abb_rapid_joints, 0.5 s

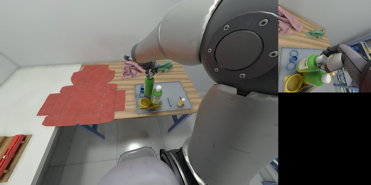R joints 165 -5 9 112 -45 -46 97, 479 -167 213, 0 0 -100, 56 -83 0, 21, tips 12 22 104, 21 55 105, 6 55 105, -8 36 47. Torso joints 710. Base. Camera 122 -18 573, 57 -14 -81, -23 -97 0
MoveAbsJ [165.4,-5.4,8.9,112.2,-45.1,-46.0,96.7], vmax, fine, tool0;
g_MoveTo 20.6;
Set_thumb [12.5,22.0,104.0];
Set_index [20.9,55.2,105.4];
Set_middle [5.7,55.1,105.2];
Set_ring [-8.3,35.8,47.0];
Set_torso [709.7];
Set_base [0.0,0.0,0.0];

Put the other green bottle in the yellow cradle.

MoveAbsJ [170.3,7.5,12.6,120.6,-60.9,-36.8,86.0], vmax, fine, tool0;
g_MoveTo 5.8;
Set_thumb [15.7,50.4,92.1];
Set_index [18.0,39.4,100.1];
Set_middle [4.8,40.7,98.8];
Set_ring [-8.2,35.8,46.9];
Set_base [-0.2,-0.1,0.0];
